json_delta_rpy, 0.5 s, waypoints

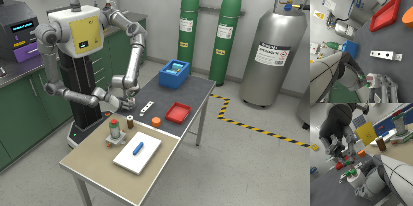R 499 3 29, 38 82 -42, 91 -42 0, 41, tips 14 20 134, 26 77 136, 6 77 136, -11 47 60. L 514 6 104, -45 16 -88, -32 -95 -1, 2, tips 16 -37 134, 17 -62 136, 7 -49 68, -11 -47 60. Base. Camera 1391 -816 937, -51 62 -60, 77 64 0

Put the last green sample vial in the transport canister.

{"right": {"position": {"x": 0.0, "y": 0.3, "z": -0.3}, "rotation": {"roll": 0.0, "pitch": -0.1, "yaw": 0.0}, "grip": 0.25, "thumb": {"thumb_x": 1.0, "thumb_y": 38.0, "thumb_z": -12.0}, "index": {"index_x": -2.1, "index_y": -18.1, "index_z": -5.0}, "middle": {"middle_x": -0.6, "middle_y": -17.1, "middle_z": -5.4}, "ring": {"ring_x": 0.0, "ring_y": 0.1, "ring_z": 0.0}}, "left": {"position": {"x": -0.3, "y": 0.1, "z": -12.4}, "rotation": {"roll": 0.0, "pitch": -0.6, "yaw": 0.0}, "grip": 0.00, "thumb": {"thumb_x": 0.8, "thumb_y": -13.3, "thumb_z": -4.5}, "index": {"index_x": 2.0, "index_y": 12.9, "index_z": -4.9}, "middle": {"middle_x": -0.1, "middle_y": 0.6, "middle_z": 0.3}, "ring": {"ring_x": 0.0, "ring_y": 0.2, "ring_z": 0.0}}}
